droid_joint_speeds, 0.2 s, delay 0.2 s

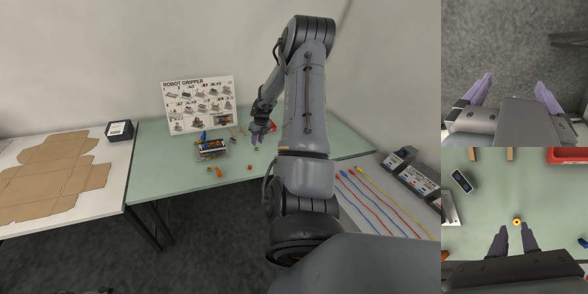R joints 3 132 -88 98 -6 34 -32, 47 -745 864, -1 0 -100, -86 -51 0, 29. L joints 27 -12 -37 83 18 -114 22, 487 -49 775, 0 0 -100, 0 -100 0, 94. Torso joints 309. Base. Head -84 44. Camera 169 -82 1446, 8 -72 -69, -99 -10 0

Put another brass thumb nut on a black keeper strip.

[-0.01, -0.01, 0.00, 0.00, 0.00, 0.00, -0.03, 0.69, -0.01, 0.00, 0.00, 0.01, 0.00, 0.00, 0.00, 0.00, 0.000, 0.000, 0.000, 0.00, 0.00, 0.00]
